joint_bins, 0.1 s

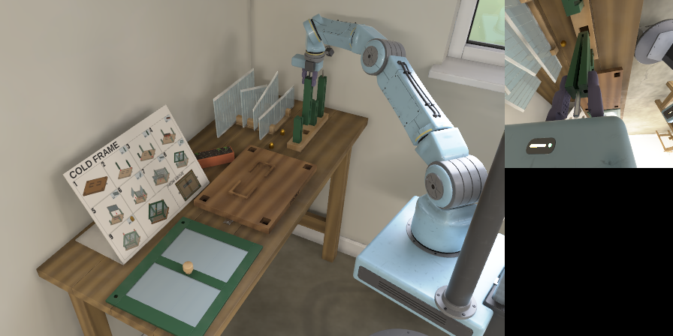R joints 32 62 20 41 -46 94 -149, 692 -301 238, 1 0 -100, -98 -20 -1, 25. Torso joints 585. Base. Camera -173 988 1018, 53 -59 -60, -75 -66 -1

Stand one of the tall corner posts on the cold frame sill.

126 125 125 119 125 143 123 0 128 128 128 128
